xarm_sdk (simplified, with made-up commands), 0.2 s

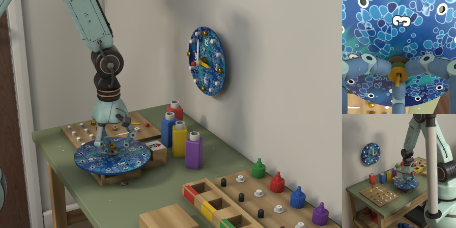R 352 -56 73, 1 0 -100, -91 41 -1, 20, tips 0 -19 132, 15 8 132, -15 8 132. Base. Camera -145 -1325 779, 43 81 -41, 88 -47 1
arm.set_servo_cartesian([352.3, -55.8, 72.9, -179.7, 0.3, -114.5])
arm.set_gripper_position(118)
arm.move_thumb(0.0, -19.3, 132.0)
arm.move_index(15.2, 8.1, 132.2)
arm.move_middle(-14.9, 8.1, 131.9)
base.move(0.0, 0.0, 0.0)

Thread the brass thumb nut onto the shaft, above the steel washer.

arm.set_servo_cartesian([351.9, -57.2, 71.9, -179.7, 0.3, -114.5])
arm.set_gripper_position(31)
arm.move_thumb(0.0, -13.0, 128.2)
arm.move_index(4.9, 2.3, 125.3)
arm.move_middle(-4.5, 3.2, 125.2)
base.move(-0.1, -0.1, 0.0)
